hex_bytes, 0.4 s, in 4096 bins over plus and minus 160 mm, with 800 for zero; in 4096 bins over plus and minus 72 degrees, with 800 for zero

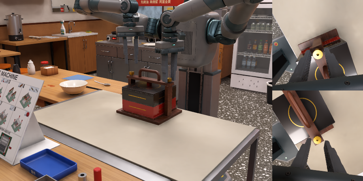R -26 268 1388, 3 99 -14, -98 0 -22, 36. L 143 320 1249, 0 100 0, -81 0 -58, 36. Base. Camera 517, 0 29 96, 100 1 0

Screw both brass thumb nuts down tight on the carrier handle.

7F780E94B827767615B8E8008047FF800800800B76800800800
